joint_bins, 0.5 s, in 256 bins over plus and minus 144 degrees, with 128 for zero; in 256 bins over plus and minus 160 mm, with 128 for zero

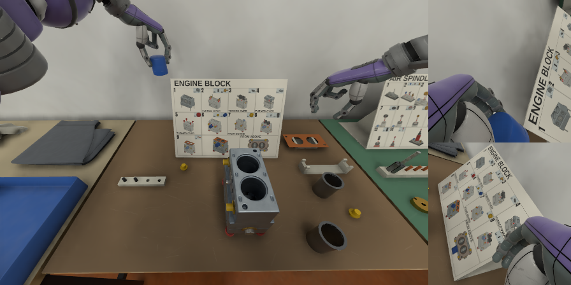R joints 130 72 -85 93 108 -70 -24, 531 -317 1043, 0 0 -100, 71 71 -1, 38, tips 15 20 124, 24 73 125, 6 74 125, -10 40 66. L joints 139 18 -100 23 -56 77 140, 706 186 1124, 0 1 -100, -71 71 1, 41, tips 15 -19 124, 24 -75 125, 6 -74 125, -10 -42 56. Torso joints 384. Base. Head 0 45. Camera 183 1 1265, 71 0 -71, 0 -100 0

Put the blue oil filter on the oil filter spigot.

128 128 128 128 128 128 128 103 128 128 128 128 128 128 128 128 128 128 128 128 128 127 128 126 128 129 127 68 128 128 128 128 128 128 128 128 128 128 128 128 128 60 74 128 128 128
